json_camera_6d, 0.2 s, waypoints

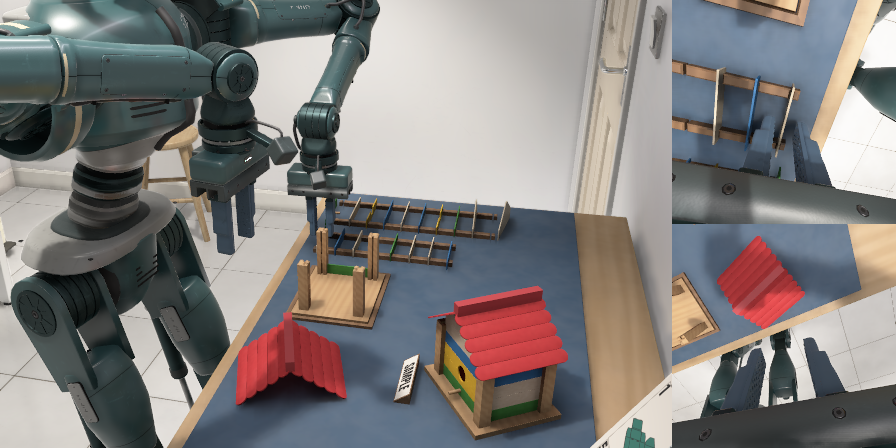R -126 15 959, 1 90 44, -39 41 -82, 40. L -26 9 1417, 2 90 44, -97 -8 22, 20. Base. Camera 1513, -1 -90 -44
{"right": {"position": [-0.126, 0.015, 0.959], "rotation": [0.919, 0.167, -0.358, -0.395, 0.406, -0.824], "gripper": 0.040}, "left": {"position": [-0.026, 0.009, 1.417], "rotation": [-0.232, 0.428, -0.873, -0.972, -0.080, 0.219], "gripper": 0.020}, "base": [0.000, 0.000, 0.000]}

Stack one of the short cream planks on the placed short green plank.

{"right": {"position": [-0.126, 0.014, 0.959], "rotation": [0.919, 0.167, -0.358, -0.395, 0.406, -0.824], "gripper": 0.040}, "left": {"position": [-0.026, 0.024, 1.424], "rotation": [-0.228, 0.429, -0.874, -0.973, -0.080, 0.215], "gripper": 0.020}, "base": [0.000, 0.000, 0.000]}
